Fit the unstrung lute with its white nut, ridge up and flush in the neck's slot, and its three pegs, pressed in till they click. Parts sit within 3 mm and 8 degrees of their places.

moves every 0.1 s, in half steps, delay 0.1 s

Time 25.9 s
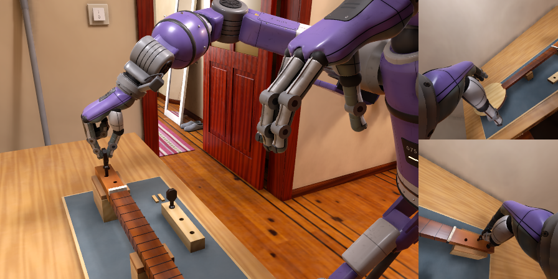C521 R446577427496600498404496472000t515537624i517553625m506545563r490543556e512514497 L530532342500600500593500537096t515512623i521394624m504394625r487393622e605517308

hold
hold
R502508499
R500514500t507527488
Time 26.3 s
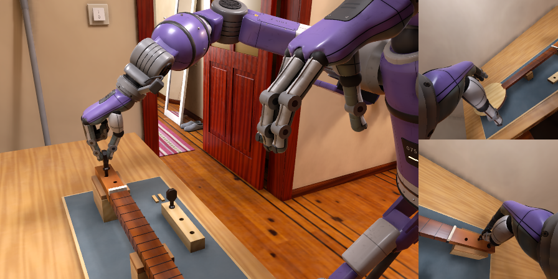C521 R446578427496600498404496472000t515537624i517553625m506545563r490543556e512514497 L530532342500600500593500537096t515512623i521394624m504394625r487393622e605517308

R501522502
R502526504
R501526502
R503528503
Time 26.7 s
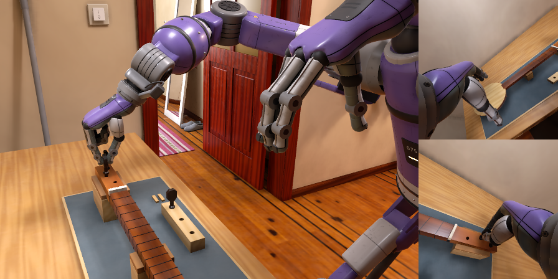C521 R446581427495600497404495472000t515537624i517553625m506545563r490543556e512515497 L530532342500600500593500537096t515512623i521394624m504394625r487393622e605517308

R502530504
R501526502
R501522502
hold
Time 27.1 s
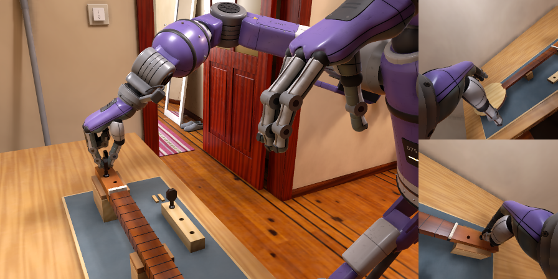C521 R446582427495600497404494472000t515537624i517553625m506545563r490543556e512516497 L530532342500600500593500537096t515512623i521394624m504394625r487393622e605517308

hold
R501512502t505520492i503479490
R501504502t502507498i501493497
R500500500t500499500i500501500
R500496500t500499500
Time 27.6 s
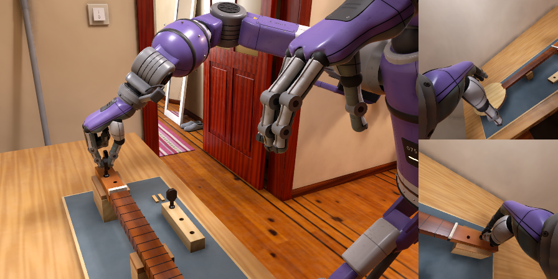C521 R446582427496600498404495472000t515537624i517554626m506545563r490543556e512516497 L530532342500600500593500537096t515512623i521394624m504394625r487393622e605517308

R500484500t500498500i500501500
R502470499500504500500t500498500i499501500
R511460495500516500500t500495500i499507500m500500502r500499502
R527458491499532498500t500493500i498509499m500501504r500499505
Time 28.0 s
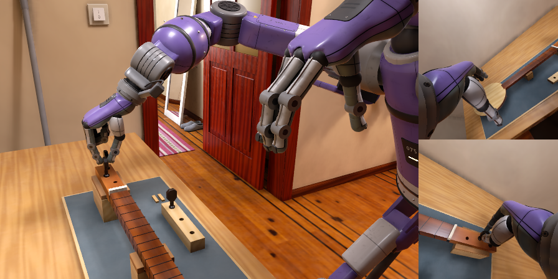C521 R446579427496600498404496473002t515534624i517556626m506545563r490543556e512515497 L530532342500600500593500537096t515512623i521394624m504394625r487393622e605517308

R552474485501550497500t500496500m500499505r500497506
R571492484501564497500i499504500m500498507r500498506e498466453
R579504482501568497500m500498506r500499505e497468441
R580514480501570497500m500501503
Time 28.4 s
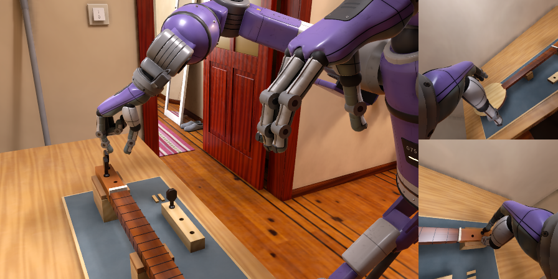C521 R457573424497600499400497509011t515528624i515565625m507544568r490540562e512508491 L530532342500600500593500537096t515512623i521394624m504394625r487393622e605517308

R580524480501570497500m500500502r500500502
R577530481500572496500m500500502
R565536484500570496500
R551540488502568495500m500500502
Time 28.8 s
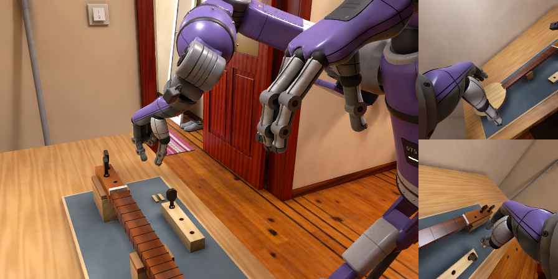C521 R474577420498600499419499558011t515529624i515565626m507544573r490540566e511507476 L530532342500600500593500537096t515512623i521394624m504394625r487393622e605517308

R534538493500560496500
R517530495501544497500
R508520499501526497500
R502510499500512500500
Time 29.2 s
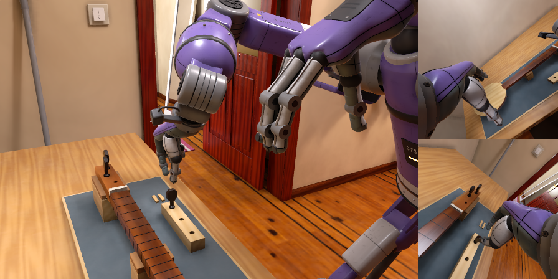C521 R482585418500600500451500587011t515529624i515565626m507544574r490540566e509513465 L530532342500600500593500537096t515512623i521394624m504394625r487393622e605517308

hold
R500502500
hold
hold
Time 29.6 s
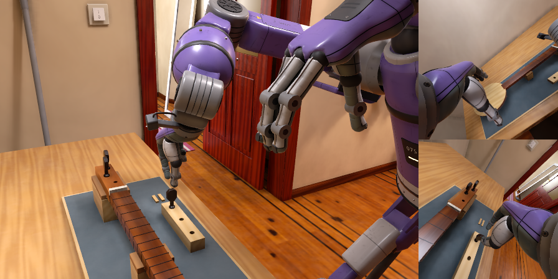C521 R482586418500600500456500590011t515529624i515565626m507544574r490540566e509514464 L530532342500600500593500537096t515512623i521394624m504394625r487393622e605517308

R500516500
R500530500
R500536500e498514494
R501534502499498498500e498512494
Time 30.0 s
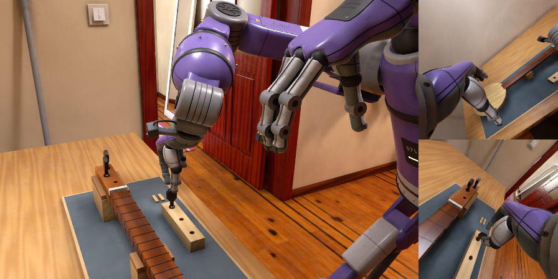C521 R482591418500600500456500590011t515529624i515565626m507544574r490540566e508516463 L530532342500600500593500537096t515512623i521394624m504394625r487393622e605517308

R500522500
R500512500500498500500t500502501i500497500
Rt500504501i500495500
Rt500504500i500494500
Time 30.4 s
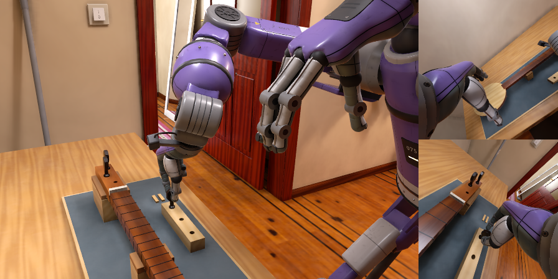C521 R482595418501600500454500589009t515529624i515564626m507544574r490540566e508518463 L530532342500600500593500537096t515512623i521394624m504394625r487393622e605517308

Rt500506500i501494500
Rt500506500i501494500
Rt500505500i501494500
Rt500506500i501494500
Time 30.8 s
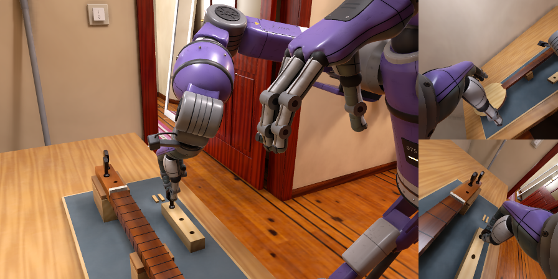C521 R482595418501600500454500589000t515536625i516557626m507544574r490540566e508518463 L530532342500600500593500537096t515512623i521394624m504394625r487393622e605517308

Rt501507498i501493498m500500499
Rt502517493i503483492m500500497r500500498
Rt503527487i505474486r500500497
R500500500t503528487i505473486m500500497
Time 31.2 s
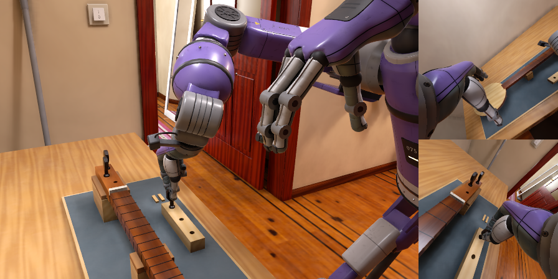C521 R482595418501600500454500589000t515537624i517555626m507544572r490540565e508518463 L530532342500600500593500537096t515512623i521394624m504394625r487393622e605517308

R500490500t504528487i505473486m500500497r500500497
R500478500500498500500m500500497r500500497
R500462500501482502500m500500497
R496448502501464502500m500500497r500500497
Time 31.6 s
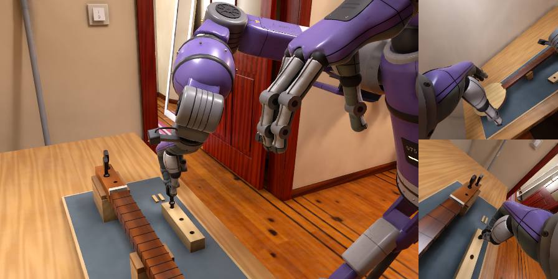C521 R482592418500600500452500588000t515538624i516554625m507544569r490540561e508517463 L530532342500600500593500537096t515512623i521394624m504394625r487393622e605517308

R482436503501446502500
R462430503500432504500m500500497r500501497
R443438504500424504500
R431452507500424504500m500500497e513478573
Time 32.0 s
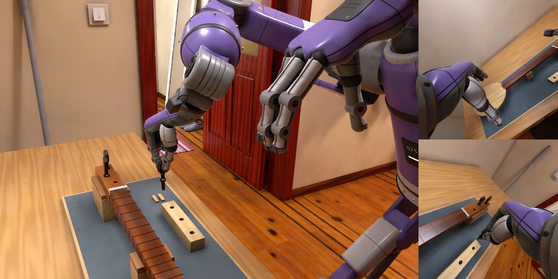C521 R476578419498600500419498559000t515538624i516554625m507544565r490541557e510508473 L530532342500600500593500537096t515512623i521394624m504394625r487393622e605517308

R421466507500424504500m500501498r500501499
R419480508500426504500
R430496507498426505500
R442510507498426505500
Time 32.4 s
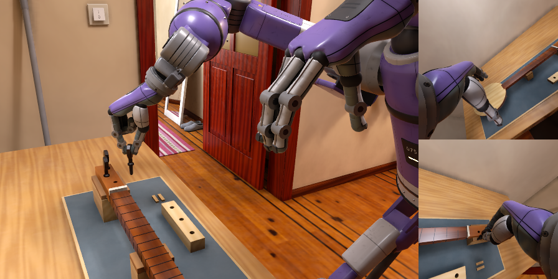C521 R460571420495600498400496506000t515538624i516554625m507545563r490542556e512506488 L530532342500600500593500537096t515512623i521394624m504394625r487393622e605517308

R463518504498436505500
R484518502498452505500r499501499e505518533
R496512502497472503500
R500506500498488501500
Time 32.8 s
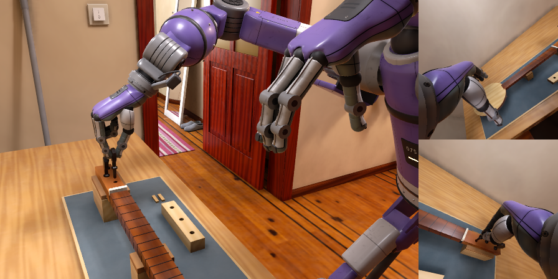C521 R453574421493600496407492463000t515538624i516554625m507545563r490543556e513512498 L530532342500600500593500537096t515512623i521394624m504394625r487393622e605517308

hold
hold
hold
R499504498504496498500
R498508496506492498500
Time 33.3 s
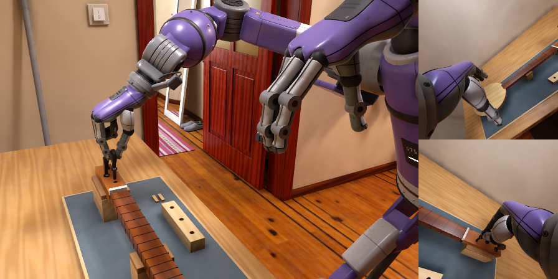C521 R453575421493600495409492460000t515538624i516554625m507545563r489543555e513513499 L530532342500600500593500537096t515512623i521394624m504394625r487393622e605517308

R499510498503496497500
R500512500
R500512500
R500510500
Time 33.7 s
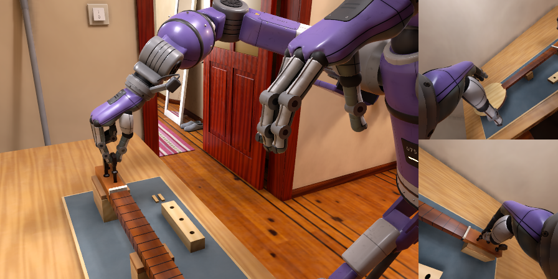C521 R453577421495600497410495457000t515538624i516554625m507545563r489543555e513513497 L530532342500600500593500537096t515512623i521394624m504394625r487393622e605517308

R500506500
Rt505527487
R500502500
hold
R500502500
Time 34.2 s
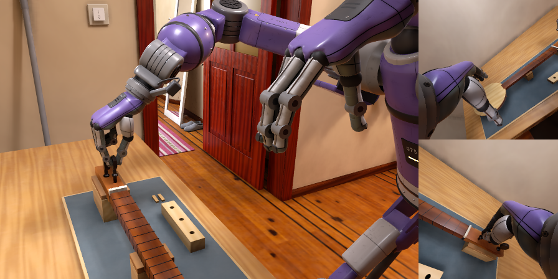C521 R453578421495600497410495457000t515538624i516554625m507545563r489543555e512514497 L530532342500600500593500537096t515512623i521394624m504394625r487393622e605517308

R500508500
R500516500
R501522502
R501528502502500499500
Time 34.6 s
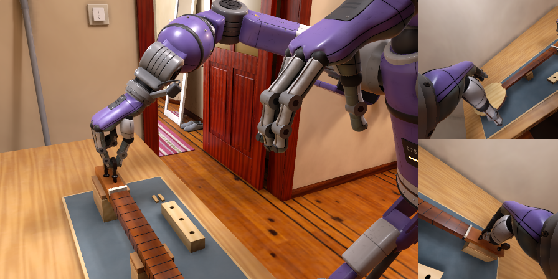C521 R453580420495600497410494457000t515538624i516554625m507545563r489543555e512514497 L530532342500600500593500537096t515512623i521394624m504394625r487393622e605517308

R501526502
R502530504
R502532504t506527488
R502526504
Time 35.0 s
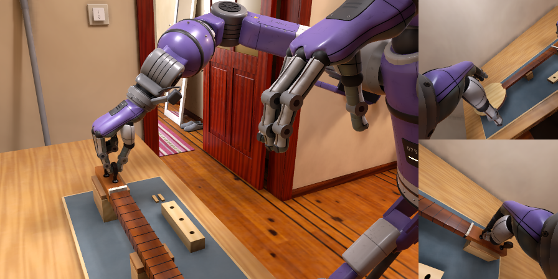C521 R453582421494600497410494457000t515538624i516554625m507545563r489543555e512516497 L530532342500600500593500537096t515512623i521394624m504394625r487393622e605517308

R502524504
Rt504527488
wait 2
R501516502t502514495i503485494
R500508500t501500500i500499500
R500502500t500499500i499501500
